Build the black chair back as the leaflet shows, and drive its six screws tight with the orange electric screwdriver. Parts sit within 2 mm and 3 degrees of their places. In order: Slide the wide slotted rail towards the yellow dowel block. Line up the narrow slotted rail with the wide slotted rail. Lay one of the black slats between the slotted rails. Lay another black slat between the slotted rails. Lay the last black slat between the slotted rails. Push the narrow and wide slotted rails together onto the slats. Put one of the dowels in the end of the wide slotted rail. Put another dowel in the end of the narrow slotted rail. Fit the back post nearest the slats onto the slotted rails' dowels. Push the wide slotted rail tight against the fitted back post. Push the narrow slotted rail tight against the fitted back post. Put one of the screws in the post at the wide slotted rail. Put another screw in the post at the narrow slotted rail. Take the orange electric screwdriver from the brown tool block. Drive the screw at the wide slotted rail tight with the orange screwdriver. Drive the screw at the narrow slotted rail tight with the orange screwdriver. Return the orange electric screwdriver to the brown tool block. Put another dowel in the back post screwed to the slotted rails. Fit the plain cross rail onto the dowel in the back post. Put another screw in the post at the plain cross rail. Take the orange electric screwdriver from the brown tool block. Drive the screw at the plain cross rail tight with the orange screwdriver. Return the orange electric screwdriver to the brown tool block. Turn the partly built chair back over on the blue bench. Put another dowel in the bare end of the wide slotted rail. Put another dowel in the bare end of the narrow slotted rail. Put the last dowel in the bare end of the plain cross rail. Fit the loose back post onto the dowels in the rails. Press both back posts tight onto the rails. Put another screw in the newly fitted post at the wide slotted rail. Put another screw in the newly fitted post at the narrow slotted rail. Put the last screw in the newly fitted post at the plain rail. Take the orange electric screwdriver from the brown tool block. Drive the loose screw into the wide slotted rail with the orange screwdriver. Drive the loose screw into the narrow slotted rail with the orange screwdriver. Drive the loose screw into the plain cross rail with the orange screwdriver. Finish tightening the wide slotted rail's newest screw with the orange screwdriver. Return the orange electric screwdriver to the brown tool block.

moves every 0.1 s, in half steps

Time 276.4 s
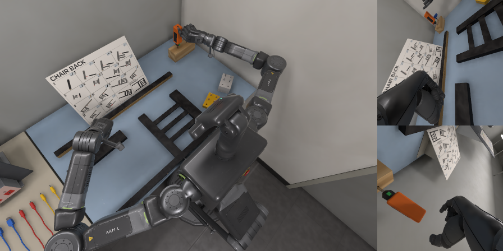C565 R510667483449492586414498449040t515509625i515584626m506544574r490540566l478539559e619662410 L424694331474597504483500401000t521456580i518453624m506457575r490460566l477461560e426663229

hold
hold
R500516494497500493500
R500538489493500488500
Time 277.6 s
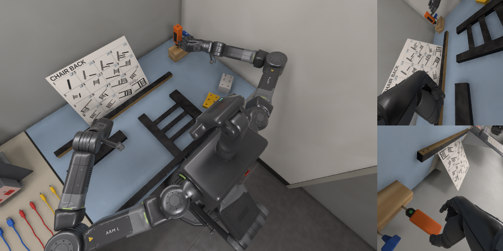C565 R510684480450510586414509449040t515509625i515584626m506544574r490540566l478539559e618657410 L424694331474597504483500401000t521456580i518453624m506457575r490460566l477461560e426662229

hold
Rt500498500i500503500m500499505r500500501
Rt500491500i502510500m499501521r500498512l501498506
Rt500484499i504517499m498522542r498509538l501500526
Rt500482499i506517499m498555545r496546554l497523546
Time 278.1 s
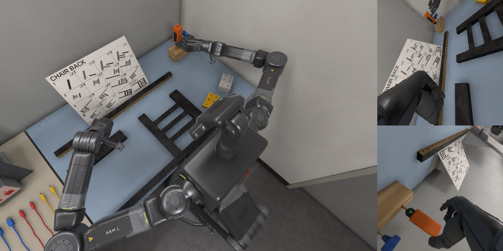C565 R510684480450510586414509449053t515501625i517594626m505546596r490538581l480537568e618657410 L424694331474597504483500401000t521456580i518453624m506457575r490460566l477461560e426662229

Rt500486498m499554529r496564542l492558539
Ri502505499m500541509r499556517l492563517
Rm500519500r501525500l497539499
Rr501510498l500514495
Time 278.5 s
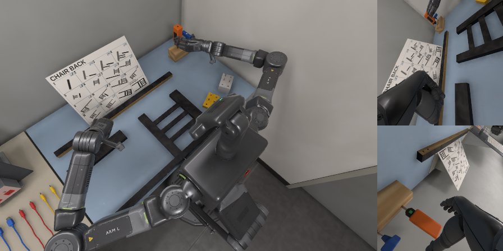C565 R510684480450510586414509449096t515488623i521605624m504603626r487602622l472598605e618657410 L424694331474597504483500401000t521456580i518453624m506457575r490460566l477461560e426662229

Rr500505499l500506497
hold
hold
hold
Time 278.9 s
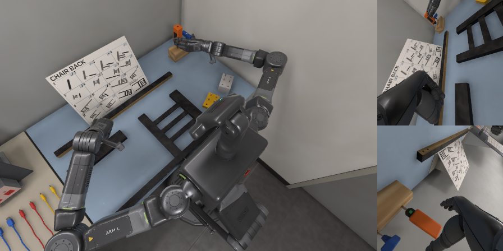C565 R510684480450510586414509449096t515487623i521605624m504607625r487607621l472604602e618657410 L424694331474597504483500401000t521456580i518453624m506457575r490460566l477461560e426662229

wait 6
R497498499t500503501i500498501m500499500r500499500
R488504513t500511502i500491501m500494500r500494500l500496502
R479512528t500517502i500485501m500488500r500488500l501491504
R474516536t500514501m500488500r500488500
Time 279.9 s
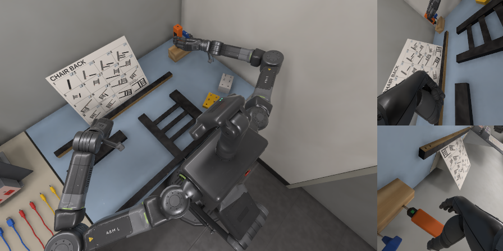C565 R508686483450510586414509449086t515497625i521596626m504601625r487601622l472600605e614657412 L424694331474597504483500401000t521456580i518453624m506457575r490460566l477461560e426662229

R474518536t500510500i500490500m500488500r500488500
R474516538t500502499i500496500m500489500r500490500l500494503
R476516537t500503500i500496500m500495500r500495500l500492503
R476516537t500499500i500501500m500500499r500496500
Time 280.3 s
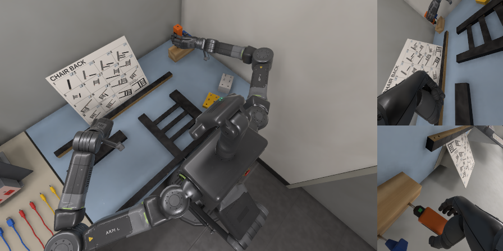C565 R501690492450510586415509449066t515506625i521587626m504587625r487588622l472590609e604657416 L424694331474597504483500401000t521456580i518453624m506457575r490460566l477461560e426662229

R476516537t501511500i500495500m500498500
R477516539t500501500i500499500
R479516539t500509500i500495500
R479514534t500497500i500501500m500499500
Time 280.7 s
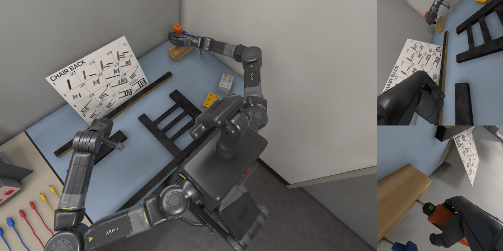C565 R496694501450510586415509449057t515512625i521584626m504585625r487586622l473587609e592658418 L424694331474597504483500401000t521456580i518453624m506457575r490460566l477461560e426662229

R482510526
R491506514
hold
R502496499
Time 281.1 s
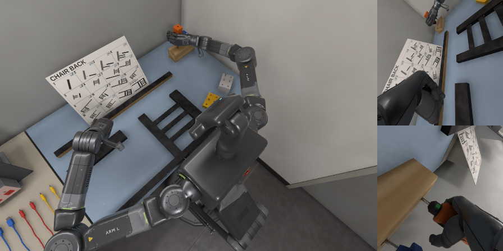C565 R494696504450510586415509449061t515509625i521585626m504585625r487586622l473587609e585660419 L424694331474597504483500401000t521456580i518453624m506457575r490460566l477461560e426662229

Rt500502500i500498500m500497500r500497500l500497500
Rt500504500i500496500m500495500r500495500l500495500
Ri500496500m500495500r500495500
Rt500504500i500495500m500495500r500495500l500496500
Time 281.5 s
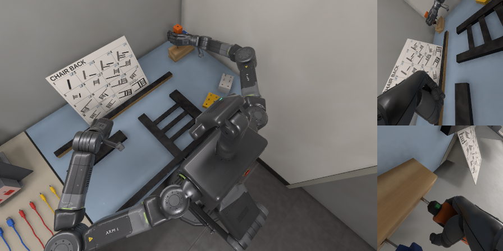C565 R494696504450510586414509449054t515512625i521581626m504580625r487581622l473582609e586660419 L424694331474597504483500401000t521456580i518453624m506457575r490460566l477461560e426662229

Rt500504500i500495500m500495500r500495500l500496500
Rt500504500i500495500m500495500r500495500l500496500
Rt500504500i500495500m500495500r500495500l500496500
Rt500504500i500494500m500495500r500495500l500496500
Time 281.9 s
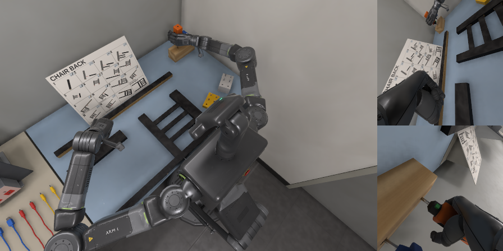C565 R494696504450510586414509449043t515517625i521575626m504574625r487575622l472577609e586660419 L424694331474597504483500401000t521456580i518453624m506457575r490460566l477461560e426662229

Rt500505500i500494500m500495500r500495500l500496500
Rt500505500i500494500m500495500r500495500l500496500
Rt500505500i500494500m500495500r500495500l500496500
Rt499505500i500494500m500495500r500495500l500495500
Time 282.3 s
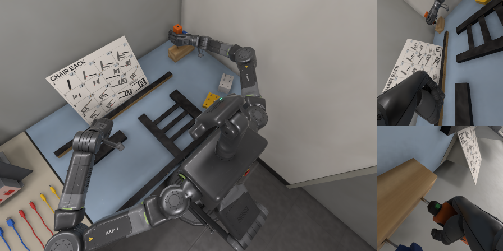C565 R494696504450510586414509449030t516522625i521568626m504568625r487569622l472572609e586660419 L424694331474597504483500401000t521456580i518453624m506457575r490460566l477461560e426662229

Rt499505500i500494500m500495500r500495500l500495500
Rt500506500i500494500m500495500r500495500l500495500
Rt500501500i500499500m500495500r500495500l500495500
Rm500495500r500495500l500495500
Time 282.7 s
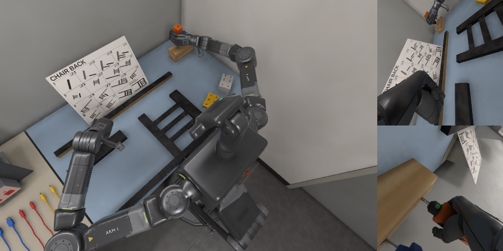C565 R494696504450510586414509449022t515526625i521565626m504562625r487562622l472566609e586660419 L424694331474597504483500401000t521456580i518453624m506457575r490460566l477461560e426662229

Rm500495500r500495500l500494500
Rm500495500r500495500l500494500
Rm500495500r500495500l501500500
Rm500495500r500495500
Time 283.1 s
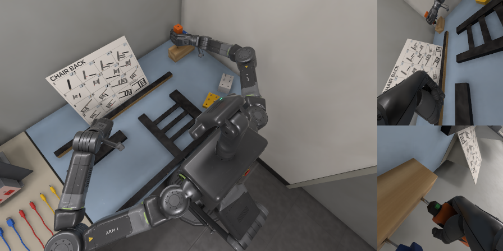C565 R495696504450510586414509449020t515525625i521565626m504556626r487556622l472563610e586660419 L424694331474597504483500401000t521456580i518453624m506457575r490460566l477461560e426662229

Rm500495500r500495500
Rt501511498i500494499m500498499r500498500l500499500
Rt503529491i500485495m500495497
Rt505542480i499477490m500491494l500497499
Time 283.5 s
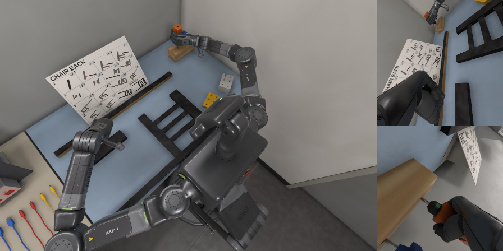C565 R495696504450510586414509449005t516536622i521561625m504551624r487553622l472564610e586660419 L424694331474597504483500401000t521456580i518453624m506457575r490460566l477461560e426662229

Rt505539479i499475488m501491494l501494499
Rt504533482i499478490l501493498
Rt504530484i500481493m500497499
Ri499483494l501494499
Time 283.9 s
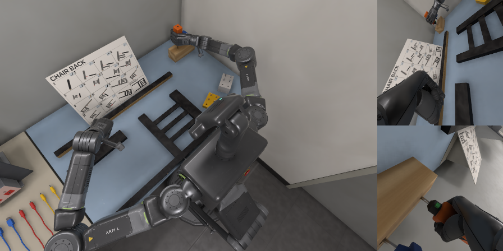C565 R494695504450509586414509449000t517538621i523556621m505544620r487554622l474561608e585660419 L424694331474597504483500401000t521456580i518453624m506457575r490460566l477461560e426662229

Rt502532483m500499500l499496500
hold
Rm500499499l500495499
hold
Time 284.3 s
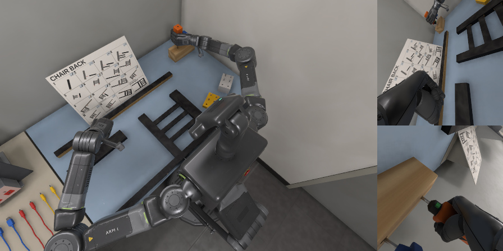C565 R494695504450509586414509449000t517538621i522557622m505544620r487554622l473561609e585660419 L424694331474597504483500401000t521456580i518453624m506457575r490460566l477461560e426662229

R503482497
R503462497
R501442497
R500440496
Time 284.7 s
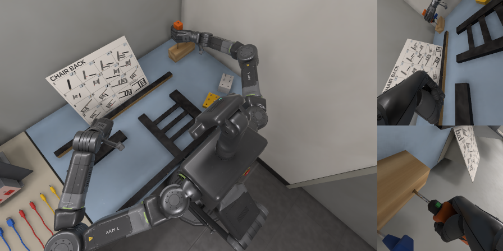C565 R495688504450509586414509449000t517538621i522557622m504544620r487554622l473561608e587656419 L424694331474597504483500401000t521456580i518453624m506457575r490460566l477461560e426662229

R500440496
R500440496t501532483i498483494m501498498l500495499
R509444484
R517448467
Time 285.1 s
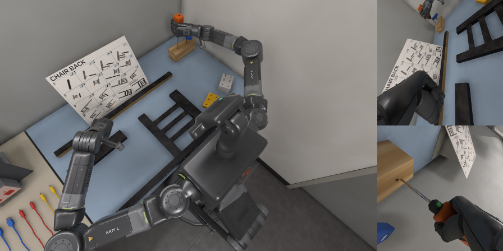C565 R495679503450509586415509449000t517538621i519557622m505543619r487554622l473559608e589649418 L424694331474597504483500401000t521456580i518453624m506457575r490460566l477461560e426662229

R526458440503496501500e575488488
R529470415510490503500t501531484m500500501e590508483
R523488401517484504500
R511496392524480507500
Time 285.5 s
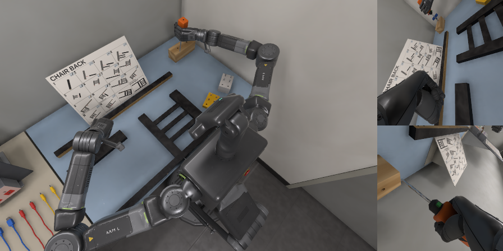C565 R500672484443501582418512443000t517538621i518558622m505544620r487554622l472559608e606650414 L424694331474597504483500401000t521456580i518453624m506457575r490460566l477461560e426663229

R504506391529478508500
R505506393529476508500i502481493m500498499
R505506393529476508500
R505504393529476508500
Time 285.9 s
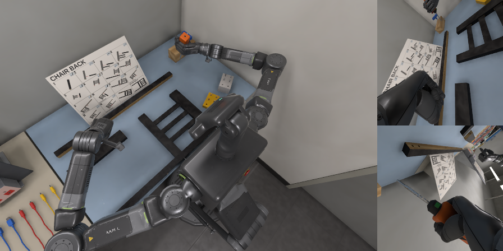C565 R500673462431481570427521434000t517537621i525556622m505543620r487554622l475561608e618660410 L424694331474597504483500401000t521456580i518453624m506457575r490460566l477461560e426663229

R504506391529476508500t500532484i496485495
R503506393527476509500i495487496m500499499
R504506395527476509500
R503504393529476508500i498483493m500498498
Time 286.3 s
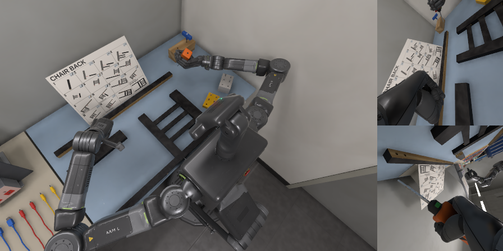C565 R501674442424465554436529429000t517538621i522558623m505543619r487554622l474561608e625664407 L424694331474597504483500401000t521456580i518453624m506457575r490460566l477461560e426663229

R504504395529476508500
R503504393529476508500
R504504395529476508500t500531484i497486495
R502504396528476506500
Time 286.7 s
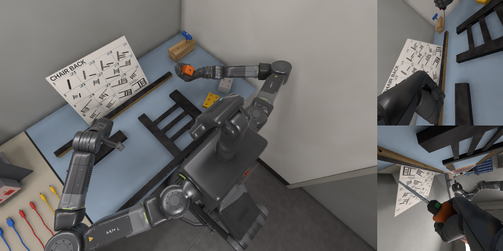C565 R501675416419450529447543427000t517538621i522556622m506543619r487554622l474561608e627665405 L424694331474597504483500401000t521456580i518453624m506457575r490460566l477461560e426663229

R502504398526476507500
R501504400526478507500
R501502420522482506500t499530485i499485495
R501500444514486503500
